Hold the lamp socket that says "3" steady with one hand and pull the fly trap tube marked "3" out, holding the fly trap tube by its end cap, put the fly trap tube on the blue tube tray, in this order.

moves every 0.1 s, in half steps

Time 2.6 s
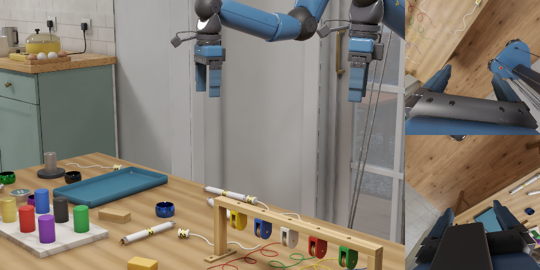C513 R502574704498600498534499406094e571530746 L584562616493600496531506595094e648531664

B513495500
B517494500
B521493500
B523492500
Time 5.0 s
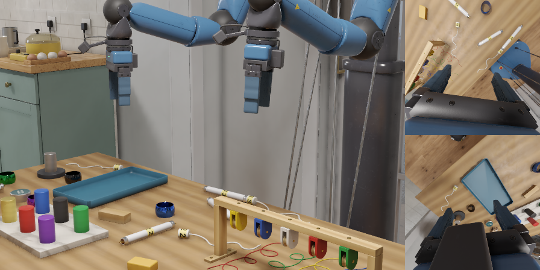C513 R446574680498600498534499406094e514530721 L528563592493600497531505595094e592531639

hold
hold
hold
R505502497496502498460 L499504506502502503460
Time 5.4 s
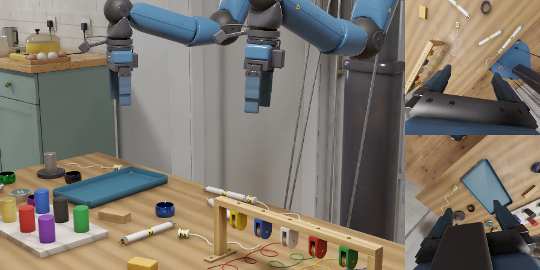C513 R446574680498600498534499406094e514530721 L528563592492600497531505595094e592531639

R515504493492508495460 L501508513504504507460
R532510487490516487460 L503516524510506513460
R549516477486524478500 L505528535515510517500
R567524468484534470460 L507542542519514519500
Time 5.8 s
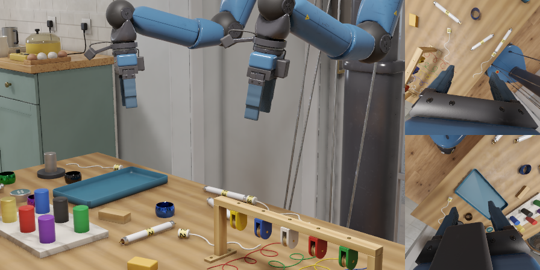C513 R454577676509599488518487403064e516531722 L528568598483598506537500593074e596534642

R578534463484540467471 L508552547521516522463
R582542461488544465500 L507562550521518522500
R583546460490546464500 L508568551519518523500
R583550463494544464500 L508572551516518523500
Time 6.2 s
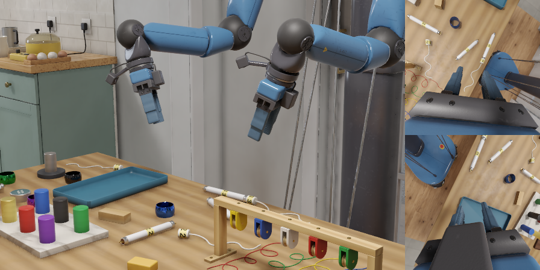C513 R470586668526593475485478404042e522534725 L530580607470593522548494588044e606537647

R579554465498544466500 L509574549514518522500
R575556465501544467500 L507576545510518520500
R571560466504542469500 L505576542507518519500
R563562468506538472500 L504574537503516517500
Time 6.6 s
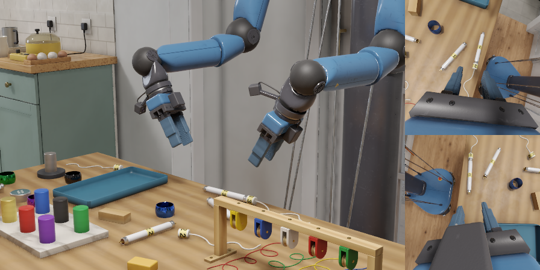C513 R489600659540584464446490416042e528536727 L531599619460584536562496578044e612539652

R552560475509534476500 L503566531501514513500
R533544482508524486500 L499548522501510509500
R517528489505514492500 L498530513499506506500
R507512496502506496500
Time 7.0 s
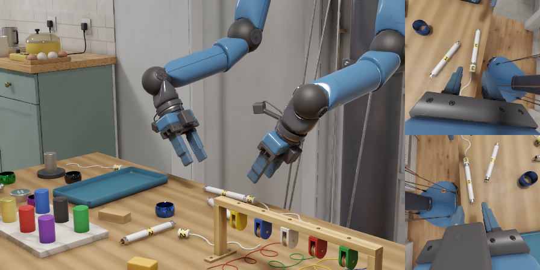C513 R495609656543582461433500426042e529536726 L531609623457582539567500574044e613539653

L501502502
hold
hold
R508514497 L496514505
R515528493 L490530511
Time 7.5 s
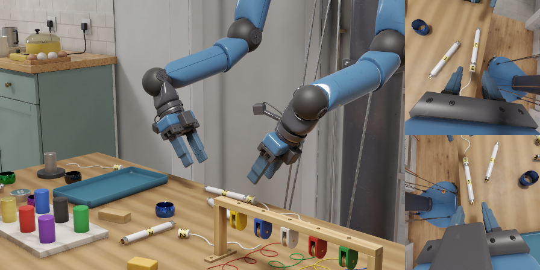C513 R496610655543582461433500426042e529536726 L531610623457582538567500574044e612539653

R520542487 L484542517
R523550484 L484548519501500497500
R521546485 L484544517
R516536488 L487536513
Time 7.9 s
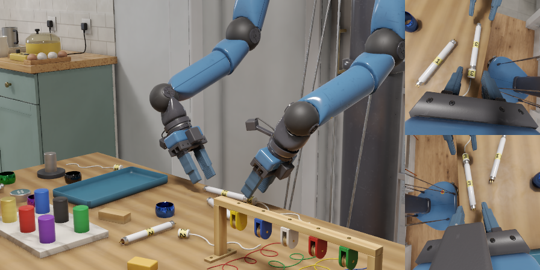C513 R500620652543582462433500426042e528535722 L528620627458582539567499574044e608538651

R511524491 L489524509
R509516495 L494516506
R503508498 L498508504
hold
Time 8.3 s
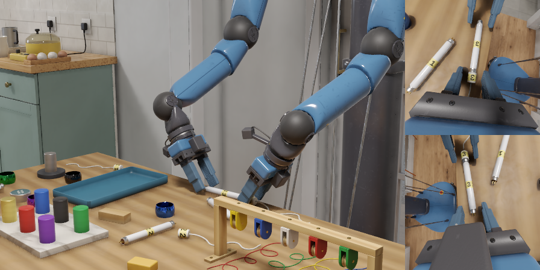C513 R502624651543582462433500426042e526534720 L526624629458582539567499574044e606538649

hold
hold
R500500500500502500460 L502498499500500500460
R501500497500502500460 L502498499500500500460
R501500497500500500460 L500500500500500500460
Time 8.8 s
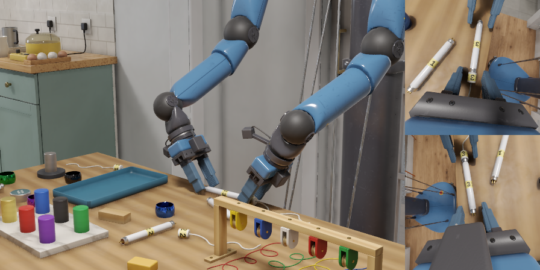C513 R502624650542582461432500426042e527534720 L526624628458582539567499574044e606538650

hold
R500500500500500500469
L500498500498500501467
hold
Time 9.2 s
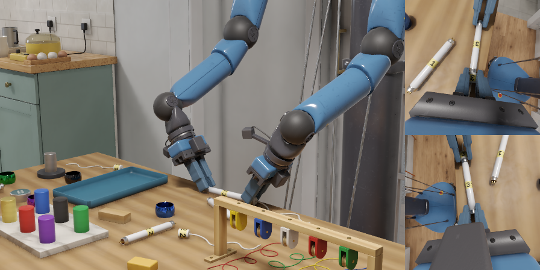C513 R502624650543582461433500426014e526534720 L526624628458582538567500574018e606538650

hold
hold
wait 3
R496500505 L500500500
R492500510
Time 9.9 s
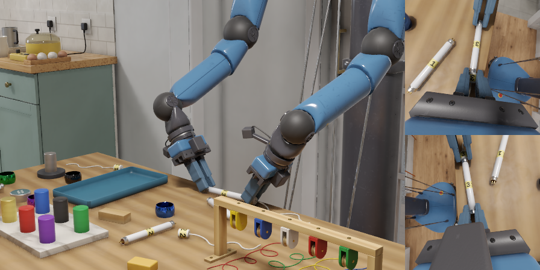C513 R502624650543582461433500426014e526534720 L526624629458582538567500574018e606538650

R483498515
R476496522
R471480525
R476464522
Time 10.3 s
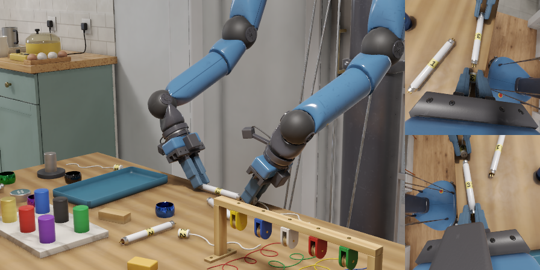C513 R498623654542582461432500426015e526535722 L526624628458582538567500574018e606538650

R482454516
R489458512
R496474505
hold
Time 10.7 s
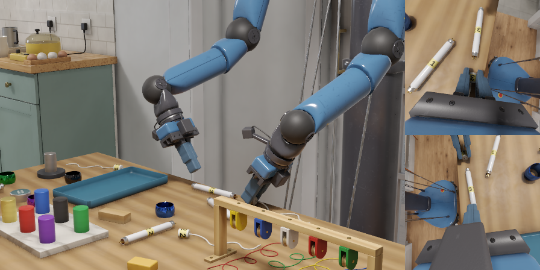C513 R495614657542582461433500426000e528536725 L526624628458582538567500574018e606538650

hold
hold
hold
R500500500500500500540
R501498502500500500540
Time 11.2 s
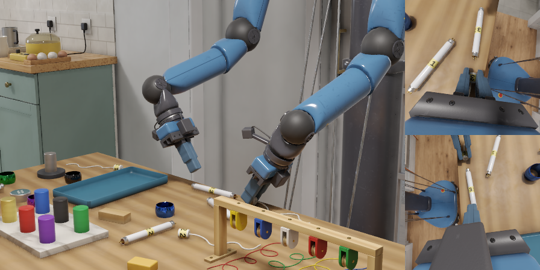C513 R495614657543582461433500426000e528536725 L526624628458582538567500574018e606538650

R501498502500500500540
R500500500500500500540
R500500500500500500540
R500500500500500500531
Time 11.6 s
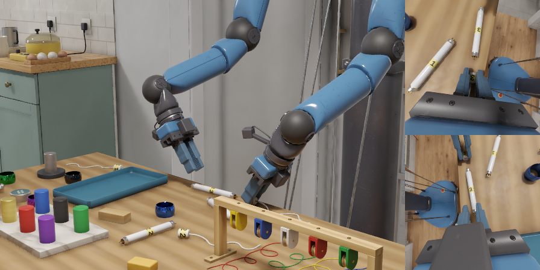C513 R495614657543582461433500426025e528536725 L526624628458582538567500574018e606538650

hold
hold
R500506500
R500516500
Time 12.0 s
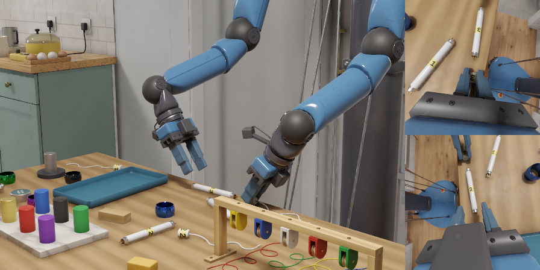C513 R495615657543582461433500426041e528536725 L526624628458582538567500574018e606538650

R499528498
R497536499500498500500
R497534499
R499528498
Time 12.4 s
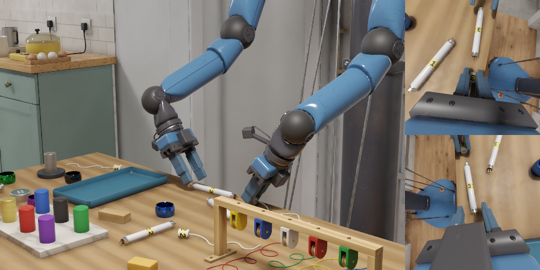C513 R494622657543582462433500426041e524534722 L526624628458582538567500574018e606538650

R499516498
hold
hold
R501500502
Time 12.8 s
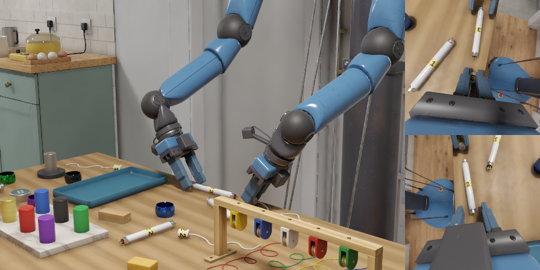C513 R494624657543582462433500426041e522533720 L526624628458582538567500574018e606538650

hold
R500500500500500500460
R500500500500500500460
R500498500500500500460
hold
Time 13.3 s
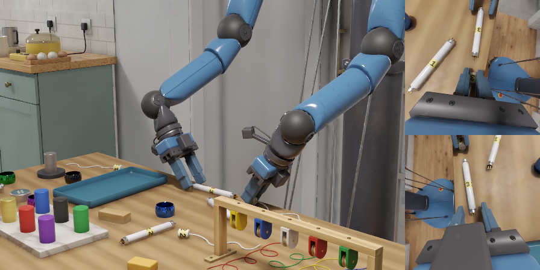C513 R494624657543582462433500426033e522533721 L526624628458582538567500574018e606538650

hold
R500500500500500500474
hold
hold
R500494500
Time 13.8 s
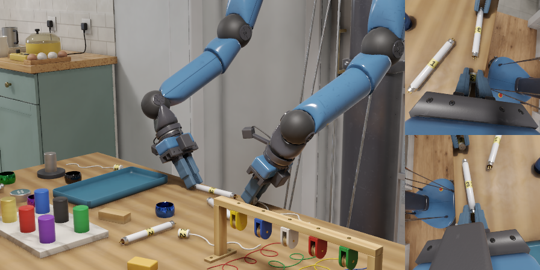C513 R494624657543582462433500426014e522533720 L526624628458582538567500574018e606538650

R500484500
R502472499
R502458499
R501454502
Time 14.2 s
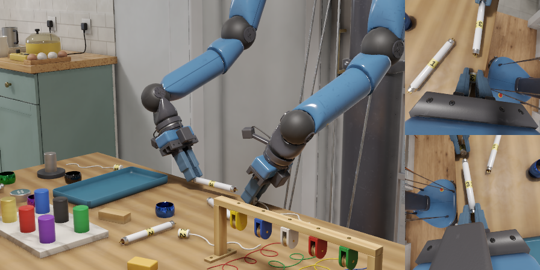C513 R494618656543582462433500426014e526535723 L526624628458582538567500574018e606538650

R501458502
R500470500
R500486500
hold
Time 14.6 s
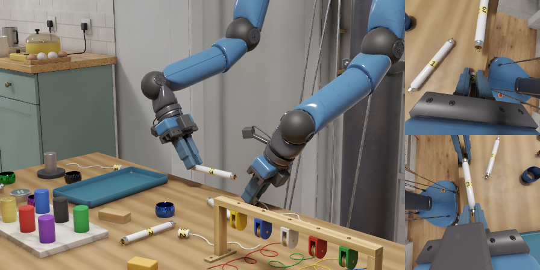C513 R494612657543582462433500426014e528536725 L526624628458582538567500574018e606538650

hold
hold
R493488504 L500500500500500500526
R482476509500502500500
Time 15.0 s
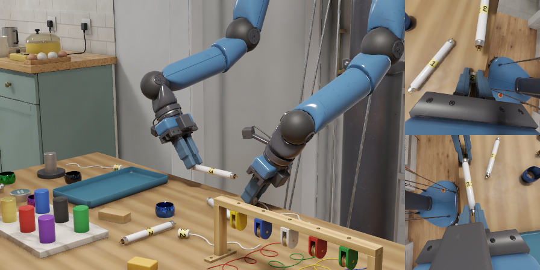C513 R494611657543582462433500426014e528536725 L526624628458582538567500574018e606538650

R465472512500514500500
R450474514500530500500
R441480515500542500500
R437488513500548500500
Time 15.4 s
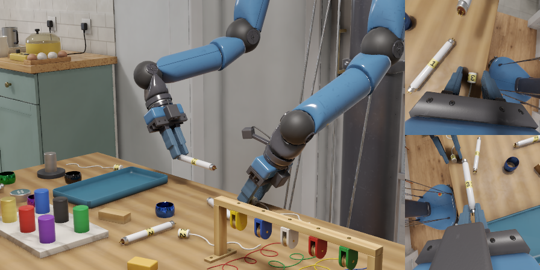C513 R484605660534582454419500441014e529537729 L526624628458582538567500574044e606538650

R436496511500550500500
R436500511498550501500 L502496499
R435502512498550501500 L507484496
R435504512500550500500 L515470491
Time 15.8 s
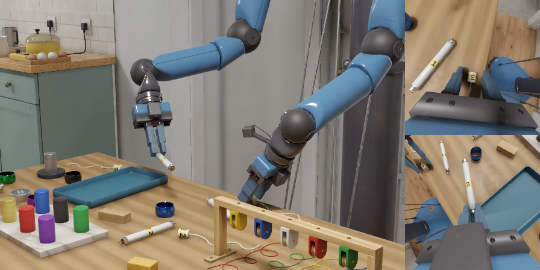C513 R469605663515581444403500475014e529537732 L526622628458582538567500574044e607538650

R436510514501550502500 L526444481500498500500
R436516514501552502500 L539422476
R443522514500552500500 L548412475500496500500
R447530514500550500500 L552414475500494500500
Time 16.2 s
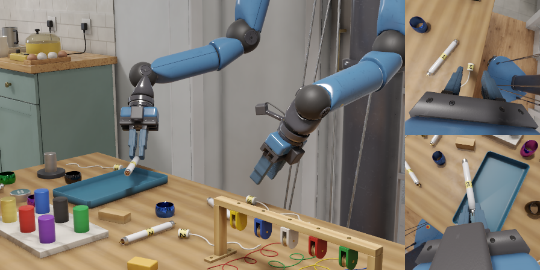C513 R455609666493582443401501514014e529537732 L534607623457582537566501575044e615540656

R455540511501542502500 L557424470502494499500
R465548508501534502500 L557436467502496499500
R480546505501520502500 L545464470
R494540501 L530492477
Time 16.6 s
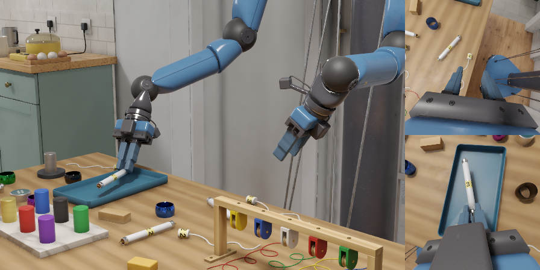C513 R448618668478582447408500539014e526536731 L546594616456582535563500578044e620540659

R498528501 L515500486500500500500
R500518500
R500508500 L500500500
hold
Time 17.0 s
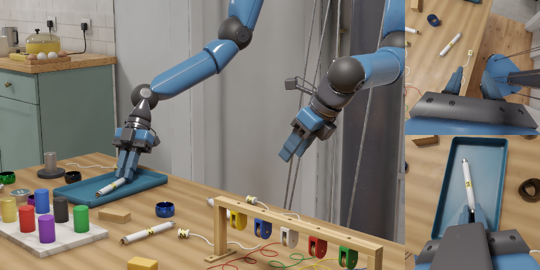C513 R447623668478582447408500539014e523535729 L548594614456582536563500578044e620540659

R503500501
hold
hold
R500500500
R500500500500500500524
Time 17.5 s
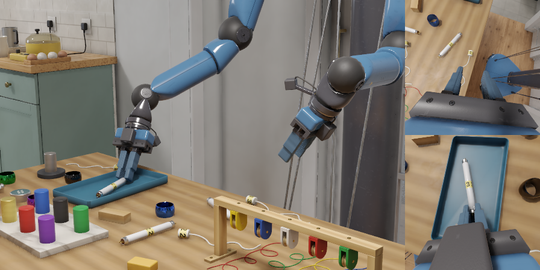C513 R448623668478582447408500539014e523535729 L548594614456582536563500578044e620540659

hold
hold
hold
hold
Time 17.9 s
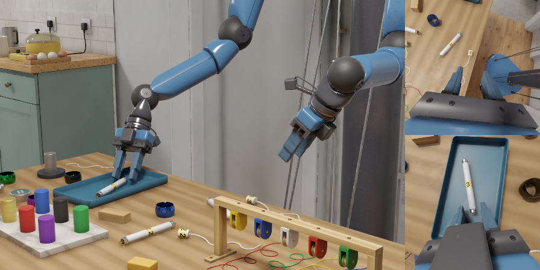C513 R447623668478582447408500539038e523535729 L548594614456582535563500578044e620540659

hold
R501492502
R500480504
R506458513
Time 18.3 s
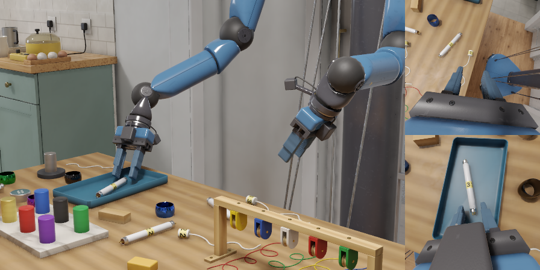C513 R447621668478582447408500539038e524536730 L548594614456582536563500578044e620540659

R510432524
R516418537
R520416547
R518432545
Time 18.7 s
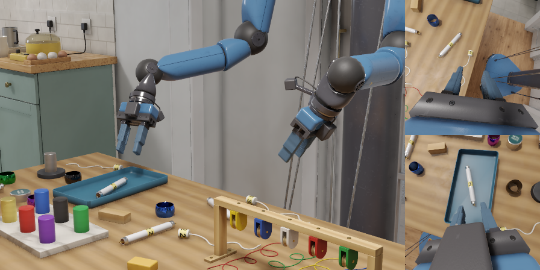C513 R450607674478582447408500539038e536539737 L548594614456582536563500578044e620540658

R514454534
R507476519
hold
hold
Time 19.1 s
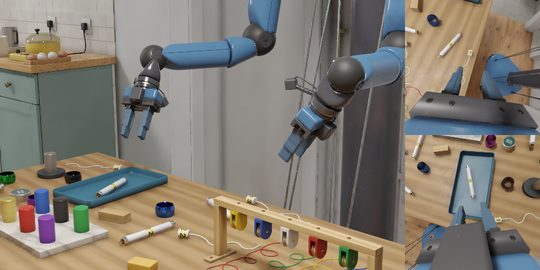C513 R453598681478582447408500539038e540540739 L548594614456582536563500578044e620540658

hold
hold
hold
hold
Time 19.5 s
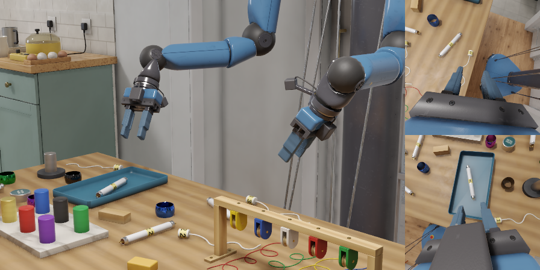C513 R453598681478582447408500539038e540540739 L548594614456582535563500578044e620540659

hold
hold
hold
hold
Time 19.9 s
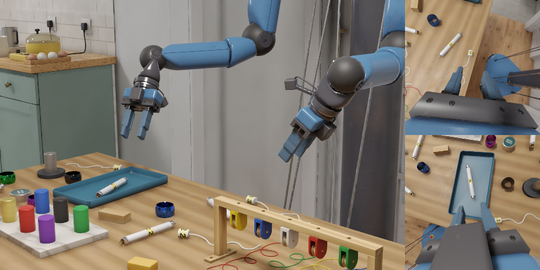C513 R453598681478582447408500539038e540540739 L548594614456582536563500578044e620540659

hold
hold
hold
